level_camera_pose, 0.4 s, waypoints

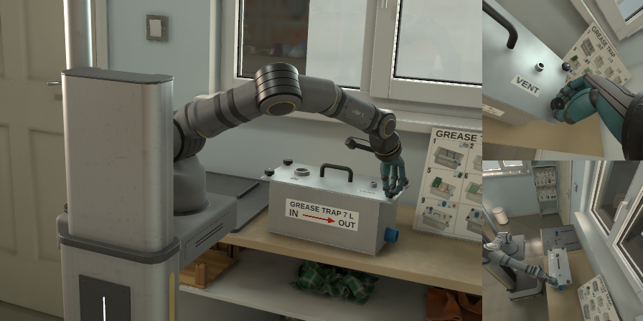R 383 521 1564, 0 100 -1, 68 1 73, 19, tips 10 24 104, 19 55 105, 3 55 104. Base. Camera 692, 1 28 96, 100 -3 0
R596630641500600499568501573019t500500500i500500500m500500500 B500500500

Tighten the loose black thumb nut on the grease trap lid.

R596630641500600500600500499004t506516496i499490497m501496499
